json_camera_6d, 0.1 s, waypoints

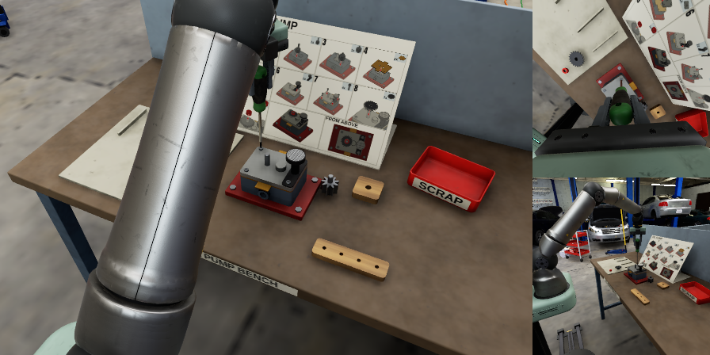R -15 -187 893, 1 71 70, 82 -41 40, 33. Camera 741, -1 -71 -70
{"arm": {"position": [-0.015, -0.187, 0.893], "rotation": [-0.568, -0.575, 0.588, 0.823, -0.408, 0.396], "gripper": 0.033}}

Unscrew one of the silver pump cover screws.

{"arm": {"position": [-0.015, -0.185, 0.896], "rotation": [-0.539, -0.589, 0.602, 0.842, -0.387, 0.376], "gripper": 0.000}}
